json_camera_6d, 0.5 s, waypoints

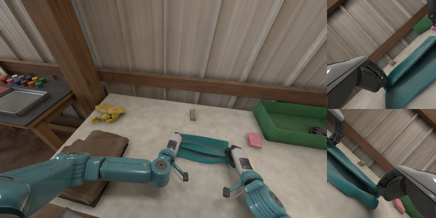R 291 207 568, 6 22 97, 10 -97 21, 0, tips 15 47 122, 23 56 125, 4 55 124. L 69 164 624, 20 24 95, -26 95 -19, 0, tips 17 -45 122, 23 -59 126, 5 -53 124. Base. Head 18 42. Camera 580, 0 -74 -67
{"right": {"position": [0.291, 0.207, 0.568], "rotation": [-0.993, -0.086, 0.080, 0.101, -0.972, 0.214], "gripper": 0.000, "thumb": [0.015, 0.047, 0.122], "index": [0.023, 0.056, 0.125], "middle": [0.004, 0.055, 0.124]}, "left": {"position": [0.069, 0.164, 0.624], "rotation": [0.946, 0.205, -0.249, -0.256, 0.948, -0.191], "gripper": 0.000, "thumb": [0.017, -0.045, 0.122], "index": [0.023, -0.059, 0.126], "middle": [0.005, -0.053, 0.124]}, "base": [0.000, 0.000, 0.000], "head": [0.314, 0.734]}

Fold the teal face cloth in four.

{"right": {"position": [0.288, 0.230, 0.566], "rotation": [-0.991, -0.088, 0.100, 0.105, -0.980, 0.168], "gripper": 0.000, "thumb": [0.020, 0.073, 0.107], "index": [0.019, 0.033, 0.114], "middle": [0.005, 0.044, 0.119]}, "left": {"position": [0.066, 0.183, 0.622], "rotation": [0.953, 0.201, -0.227, -0.240, 0.958, -0.155], "gripper": 0.000, "thumb": [0.020, -0.074, 0.105], "index": [0.019, -0.034, 0.113], "middle": [0.005, -0.043, 0.119]}, "base": [0.000, 0.000, 0.000], "head": [0.312, 0.734]}
